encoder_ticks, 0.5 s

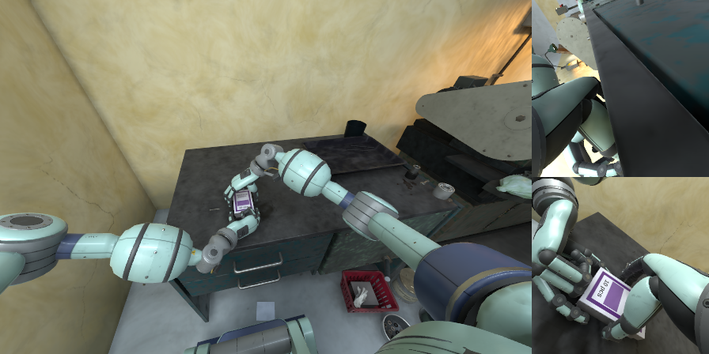R joints 56 18 -52 71 81 -76 -54, 591 -27 707, 2 4 -100, -1 100 4, 80, tips 15 0 124, 24 95 125, 6 95 125, -10 42 57. L joints 74 25 -120 107 -35 -55 37, 549 -26 692, 96 0 -27, 0 100 0, 50, tips 15 -2 124, 15 -90 126, 6 -44 65, -10 -42 58. Torso joints 247. Camera 130 -17 1202, 75 -16 -64, -20 -98 0
2688,2252,1460,2852,2966,1188,1431,80,15,0,124,24,95,125,6,95,125,-10,42,57,2885,2327,678,3261,1650,1427,2465,50,15,-2,124,15,-90,126,6,-44,65,-10,-42,58,247

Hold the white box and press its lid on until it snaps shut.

2696,2254,1463,2863,2968,1179,1443,89,15,-5,124,24,99,125,6,99,125,-10,40,65,2880,2332,677,3287,1652,1408,2450,60,15,4,124,15,-98,126,6,-43,74,-10,-41,65,247
